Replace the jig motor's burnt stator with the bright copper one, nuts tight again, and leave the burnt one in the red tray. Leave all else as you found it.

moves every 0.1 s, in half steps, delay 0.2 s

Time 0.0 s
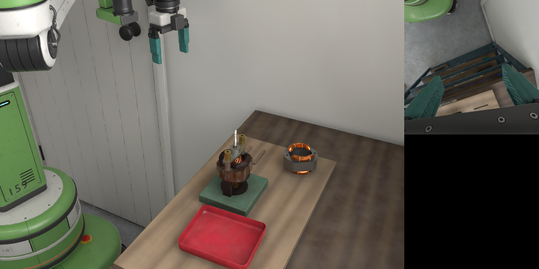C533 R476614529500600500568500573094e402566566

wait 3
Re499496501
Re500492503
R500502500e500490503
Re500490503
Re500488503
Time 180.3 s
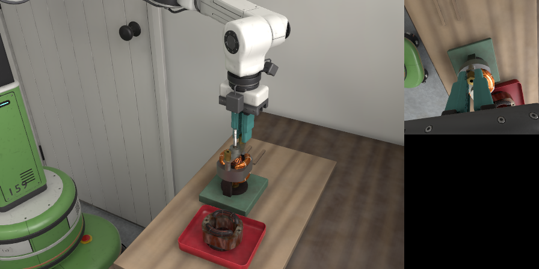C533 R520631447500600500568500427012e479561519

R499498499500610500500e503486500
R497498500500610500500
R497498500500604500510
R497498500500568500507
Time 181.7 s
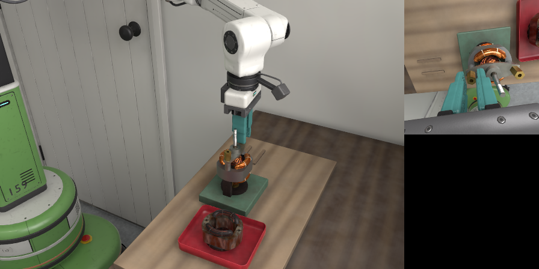C533 R519631447500600500456500410019e480558518

R500500500500390500500
R499500501500388500500e496510504
R499500501500388500500
R500498500500390500500
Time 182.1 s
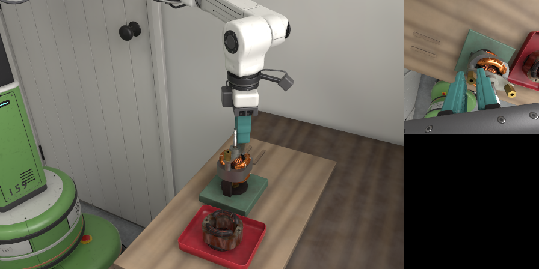C533 R520631447500600500515500401019e480559519

R499500499500390500500e497514500
R500500500500390500500
R500498500500388500500
R500498500500388500500e496514501
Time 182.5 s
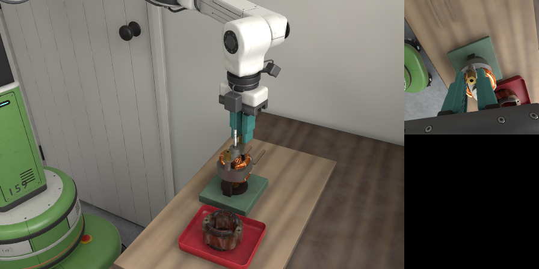C533 R519631447500600500587500451019e479563519

R499500499500390500500
R500500500500390500500
R500500500500388500500e496516498
R499500501500388500500
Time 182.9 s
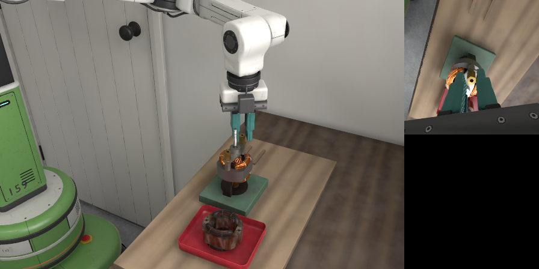C533 R519631447500600500598500519019e478565519

R499498499500388500500
R499498499499390501500e496518496
R500498500499390501500
R500500503500388500500
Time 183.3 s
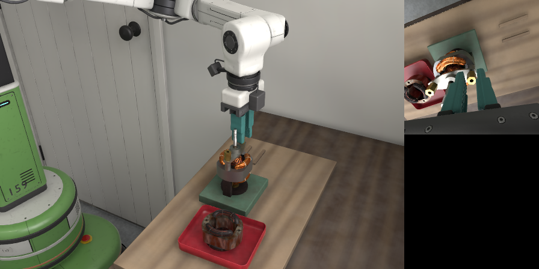C533 R519631447500600500546500589019e477570518

R500502500501388501500e495522494
R499498499500390500500
R500498500500390500500
R499500501500388500500e492526494
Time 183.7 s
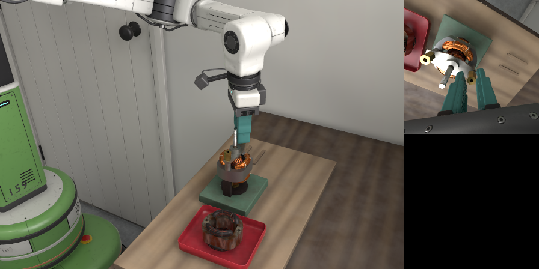C533 R520631447500600500477500597019e476574518

R500500500500388500500
R500498500500390500500e493524493
R499500499500390500500
R500500500500396500500
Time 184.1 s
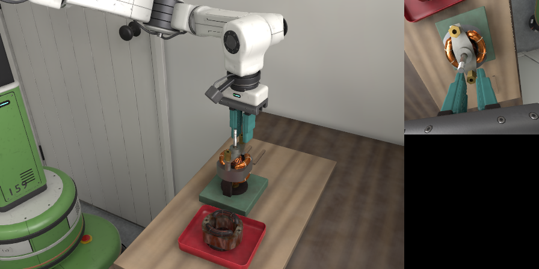C533 R519630447500600500409500542019e474581516

R500500500500434500500e495516494
R500498500500474500500
hold
R500500500500500500481
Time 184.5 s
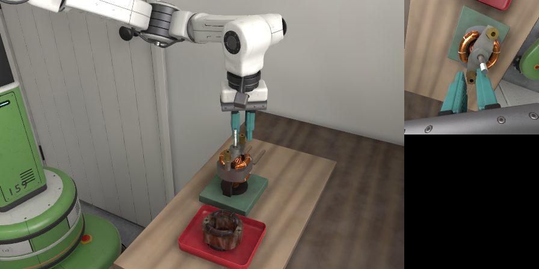C533 R520631447500600500400500494019e472585514

R500500500
hold
hold
hold
hold
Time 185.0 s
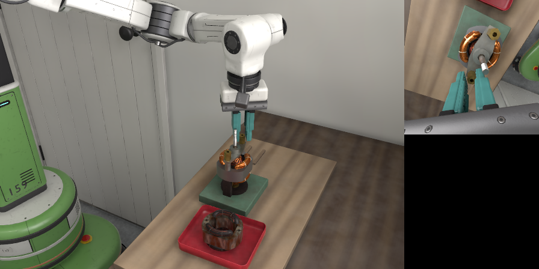C533 R519631447500600500400500493013e473584514

R500498500500508500500
R500498500500544500500
R500498500500586500500e508476509
R500498500500606500500
